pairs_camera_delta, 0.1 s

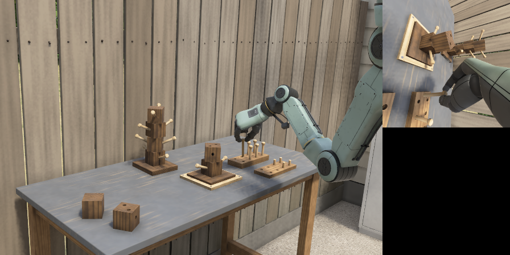R 212 46 1656, -8 63 77, -99 2 -12, 2, tips 19 42 148, 21 72 150, 8 53 78, -13 50 69. Camera 569, 4 -97 -24

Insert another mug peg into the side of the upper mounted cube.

position x=-14 y=+3 z=-46 rotation rx=+8.1 ry=-2.2 rz=-2.1 grip=-2 thumb thumb_x=+1 thumb_y=+5 thumb_z=-1 index index_x=+0 index_y=-5 index_z=-1 middle middle_x=+0 middle_y=+1 middle_z=-1 ring ring_x=+0 ring_y=+0 ring_z=-1
